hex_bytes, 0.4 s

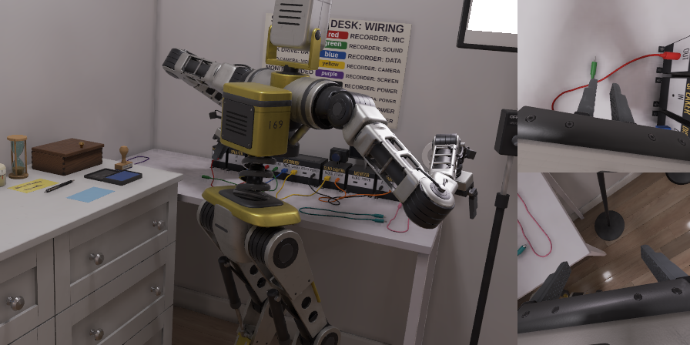R 564 463 1480, 32 88 35, 73 0 -68, 110. L -115 514 2074, -35 91 21, 53 1 85, 22. Base. Camera 1346, 2 26 96, 100 -8 0

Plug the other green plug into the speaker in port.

8008008008008008000008F36F495C85C80E73CCDD800800800
